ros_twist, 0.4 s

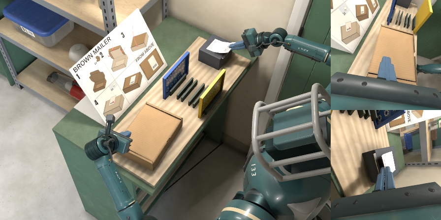R 486 -507 133, 80 17 -57, 58 0 82, 0. L 581 107 142, 7 -77 -64, -99 -10 1, 0. Base. Camera 4 696 1393, 34 -49 -81, -82 -57 0

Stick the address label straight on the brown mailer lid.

right_twist: {linear: {x: 0.032, y: 0.102, z: 0.195}, angular: {x: 0.00, y: 0.00, z: 0.00}}
right_gripper: {position: 0.000}
left_twist: {linear: {x: 0.000, y: 0.000, z: 0.000}, angular: {x: 0.00, y: 0.00, z: 0.00}}
left_gripper: {position: 0.000}
cmd_vel: {linear: {x: 0.000, y: 0.000}, angular: {z: 0.000}}
